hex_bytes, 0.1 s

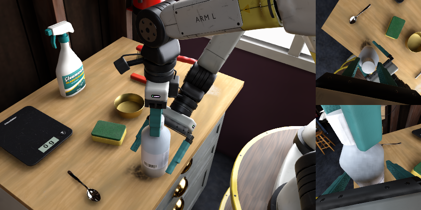R 9 634 499, -50 57 -66, -80 1 61, 110. L 17 509 511, 0 100 0, 10 0 99, 55. Camera 694, 3 66 75, 100 -4 0

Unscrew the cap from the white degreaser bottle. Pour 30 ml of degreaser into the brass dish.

8008008008008008005D180280080A8007FF7F9DE2
